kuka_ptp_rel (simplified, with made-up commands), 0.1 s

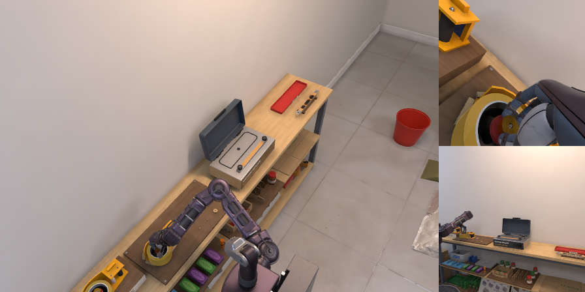R joints 117 21 -115 111 69 -68 96, 507 2 862, 1 0 -100, 100 -1 1, 16, tips 10 23 104, 20 52 105, -1 52 105, -9 36 47, -19 35 42. Torso joints 490. Base. Camera -246 536 2390, 41 -56 -72, -82 -56 -3

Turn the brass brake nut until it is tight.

PTP_REL {A1 -0.12, A2 -0.20, A3 0.14, A4 -0.39, A5 0.39, A6 -0.10, A7 0.09}
GRIP(2.6)
